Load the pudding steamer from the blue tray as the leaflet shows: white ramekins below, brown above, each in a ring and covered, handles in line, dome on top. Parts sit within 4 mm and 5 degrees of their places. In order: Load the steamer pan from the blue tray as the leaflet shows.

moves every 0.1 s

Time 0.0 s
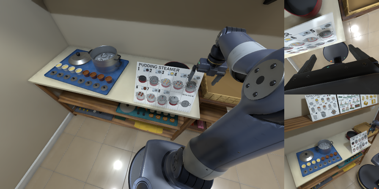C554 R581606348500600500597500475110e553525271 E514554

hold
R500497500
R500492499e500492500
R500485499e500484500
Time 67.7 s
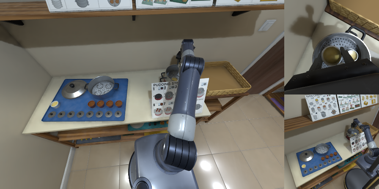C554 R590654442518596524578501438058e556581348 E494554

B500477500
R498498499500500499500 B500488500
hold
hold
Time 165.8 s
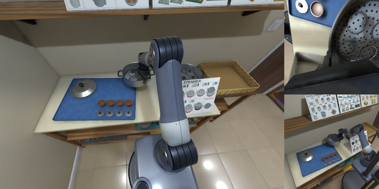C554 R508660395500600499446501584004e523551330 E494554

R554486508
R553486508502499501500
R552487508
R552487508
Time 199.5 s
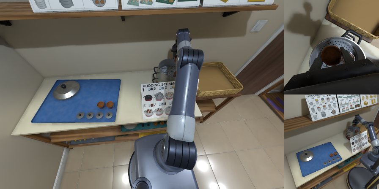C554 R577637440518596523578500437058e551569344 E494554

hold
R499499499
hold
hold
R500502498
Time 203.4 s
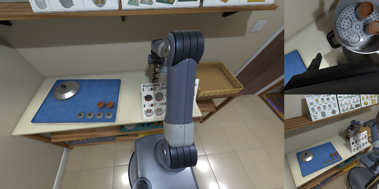C554 R525639414504596529599500488070e531543322 E494554

R453513474500486500500
R455518475500486500500
R456521475500486501500
R456523476500486501500
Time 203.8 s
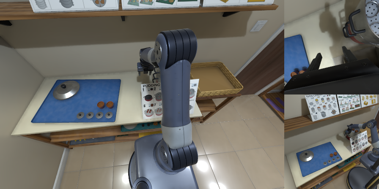C554 R505646403498595530600500509070e523541319 E494554

R456524476500486500500
R457523476500486500500
R457523475499486501500
R457523476499486501500
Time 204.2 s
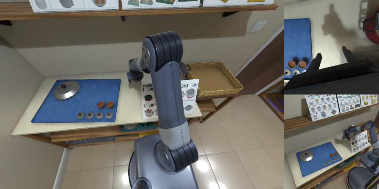C554 R485657393491596528595500530070e514544319 E494554

R458523477500486500500
R458524476500486500500
R457524475500487501500
R457523476500487501500
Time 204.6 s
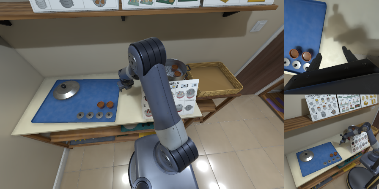C554 R466668383486596526587500549070e504548320 E494554

R457523475500486501500
R458523476500486500500
R458523476500486500500
R459522477500486501500
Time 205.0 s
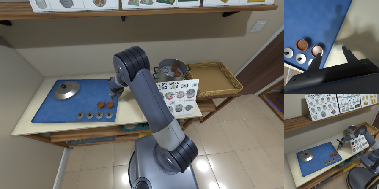C554 R447678372481596522575499566070e492556320 E494554

R464520479500488501500
R472515483500491501500
R481510488500493501500
R489506493500496500500
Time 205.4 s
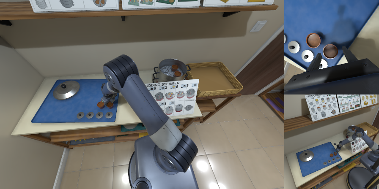C554 R434686365478596519564500577070e484562318 E494554

R495502497500498500500
hold
R501499499
hold
hold
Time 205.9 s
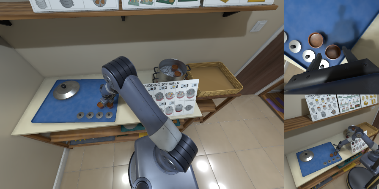C554 R433687364477596518563500578070e483563318 E494554

hold
R502499500
R503499500
hold
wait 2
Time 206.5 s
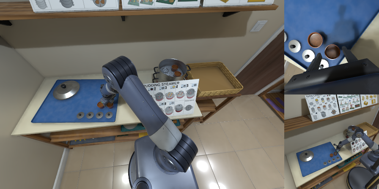C554 R433687364477596518563500578070e483563318 E494554

R500502500
R499506500
R499513500
R499518501
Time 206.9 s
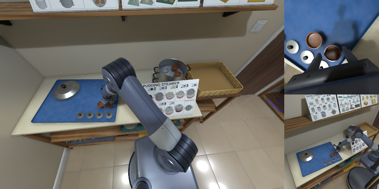C554 R432691365478596518563500578070e482565319 E494554

R500518501
R500515500
R501511499
R501506499
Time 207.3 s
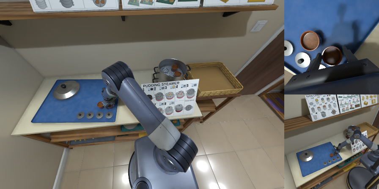C554 R432697365477596518563500578070e479570321 E494554

R501502499
hold
R501499500500500501460
R501499500500500501460
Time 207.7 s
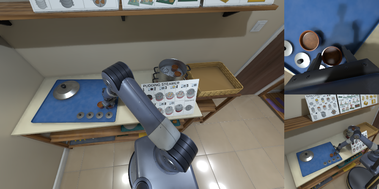C554 R432698365477596518563500578063e479571322 E494554

R501499499500500500460
R501499499500500500460
R501499499500500500490
R501499500500500500490
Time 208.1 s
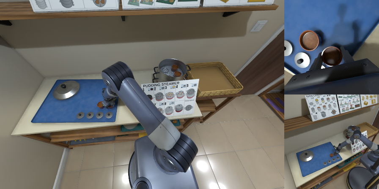C554 R432698365477596518563500578058e479571322 E494554

R501499500500500500490
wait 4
R501494499
R501487499
R501475500
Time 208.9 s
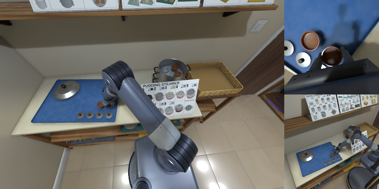C554 R432695365477596518563500578058e480569321 E494554

R503466501
R509459504
R517458509500501500500
R528462516
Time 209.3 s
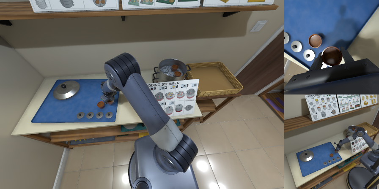C554 R436679367477596519563500577058e487558318 E494554

R537468522500501500500
R543472525500502500500
R544473526
R543474524500501500500
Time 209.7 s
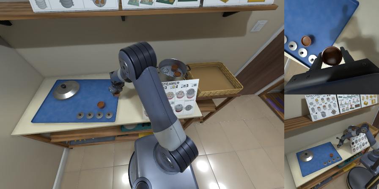C554 R453667378477596519565500576058e500550319 E494554

R543473525500502500500
R543473525
R543474525
R544476526500501499500
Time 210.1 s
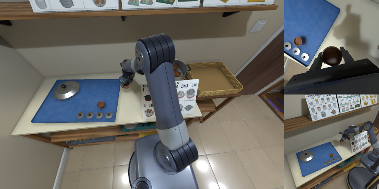C554 R472655389477595519566501575058e512544319 E494554

R544478526500502499500
R546480527501502500500
R547483527501502500500
R547484527
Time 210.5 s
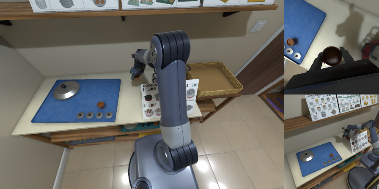C554 R491647401478595520568500573058e522543321 E494554

R546484527500501500500
R546485526500502500500
R546485526
R547485527
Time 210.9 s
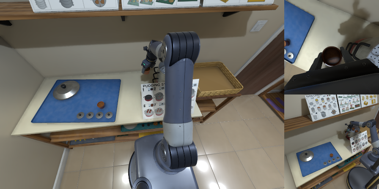C554 R511640413478596520569501572058e531546326 E494554

R548487528500502500500
R548491528
R547494527
R547497527501502500500
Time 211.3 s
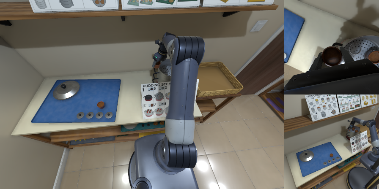C554 R532637425479596520570501571058e540553333 E494554

R546498527
R541499524
R533499519500501499500
R523499513
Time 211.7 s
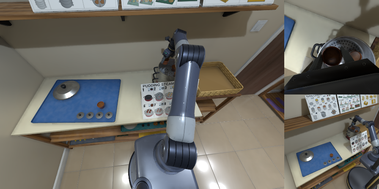C554 R550636436479596521572501570058e548565341 E494554

R514499507501501500500
R507499502
R502499500
hold
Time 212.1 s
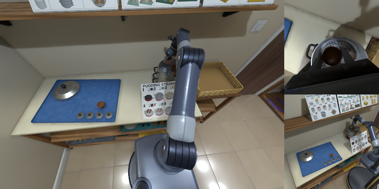C554 R553636438479595521572500569058e550567343 E494554

hold
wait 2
R499498499
hold
R499499499
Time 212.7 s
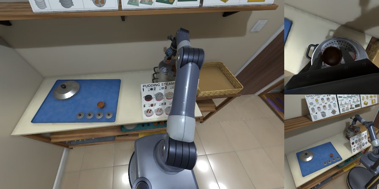C554 R553636438479595521573500569058e550567343 E494554

hold
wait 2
R500503499
R500508499
R500516499
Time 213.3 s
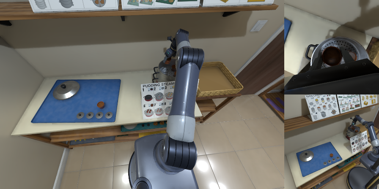C554 R553638438479595522572500569058e550568343 E494554

R500524499
R500532499
R500535499
R500531499
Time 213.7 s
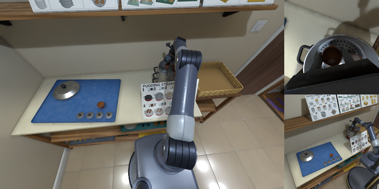C554 R553652438479595521572500569058e551572346 E494554

R500523499
R500516498
R501510499
R501505499
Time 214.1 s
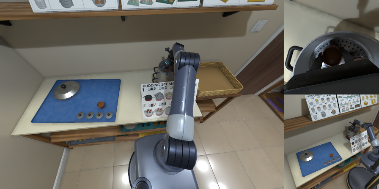C554 R553660438479595521572500569058e551575347 E494554

R500503499500500500512
R500501499
hold
hold
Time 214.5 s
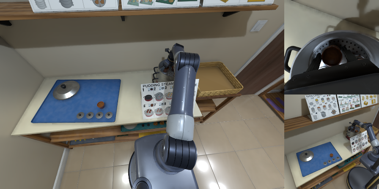C554 R553661438479595521572500569070e551576347 E494554

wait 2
R500494499
R500488499
R500477499
R500468499
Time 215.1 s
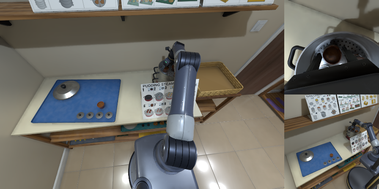C554 R553656438479595521572500569070e551574346 E494554

R498460498
R496458496499500499500
R489464493499499499500
R480476489499499499500
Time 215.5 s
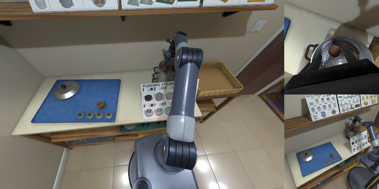C554 R551639437480596521572500569070e549567343 E494554

R469489482498499499500
R460497477498499498500
R455501475498499498500
R453502474498499498500
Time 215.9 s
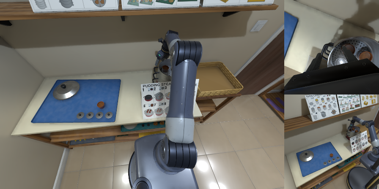C554 R534637428482597518571500570070e540557337 E494554

R454505474498499498500
R453507474498498499500
R454510474498498499500
R456513474498499498500
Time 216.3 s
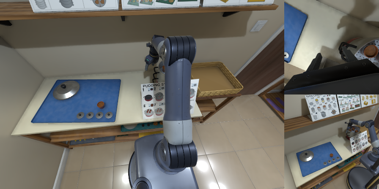C554 R514641417485598515570500572070e530551331 E494554

R457516475498499498500
R456518475498499498500
R457519475498499499500
R457519475498499499500
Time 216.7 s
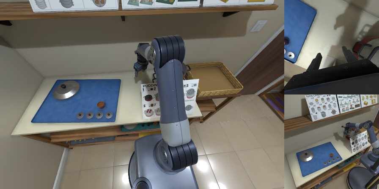C554 R495649407488598512569500573070e521550328 E494554

R457519475498499498500
R457519476498498498500
R458519476498498499500
R458520475498499499500
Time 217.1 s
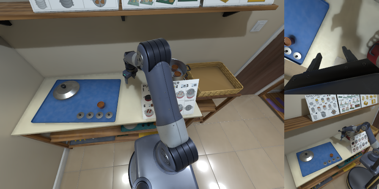C554 R476658397490599509567500574070e510552327 E494554

R458520475498499498500
R457519476498499498500
R458519476498499498500
R458519476499498499500
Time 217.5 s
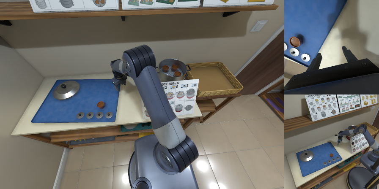C554 R457667386494600506566500575070e498558326 E494554

R458519476499498499500
R458519476498499499500
R458519476498499498500
R458520476498499498500
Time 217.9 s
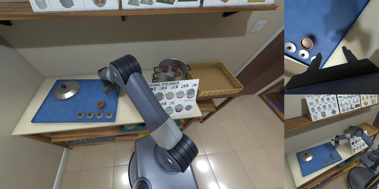C554 R438675376497600503565500576070e485566324 E494554

R459519476498499499500
R459518476499499499500
R464516479499499499500
R472513484499499499500
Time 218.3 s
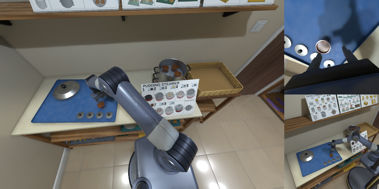C554 R420684367499600501564500577070e474577320 E494554

R481508489
R489504493
R496502496
hold
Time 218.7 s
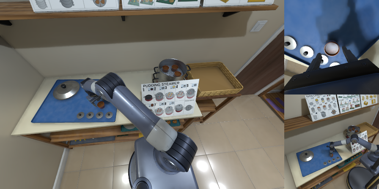C554 R414687363500600500563500578070e470582319 E494554

hold
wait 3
R502498500
hold
R501499500
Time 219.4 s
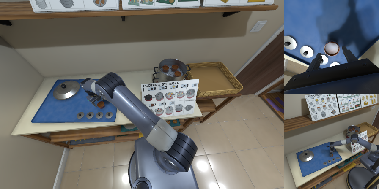C554 R414686363500600500563500578070e470582319 E494554

hold
hold
R501502499
R501506499
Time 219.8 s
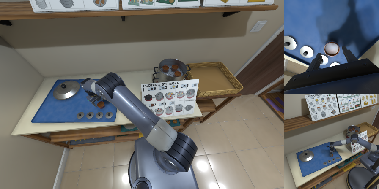C554 R414687363500600500563500578070e470582319 E494554

R501513500
R501519500
R501520499
R501516499500500500500
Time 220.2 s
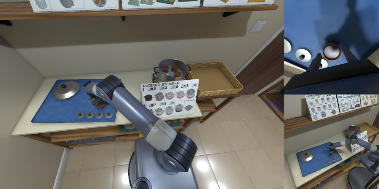C554 R414694363500600500563500578070e469587320 E494554

R501511499
R501506499
R501502499
hold
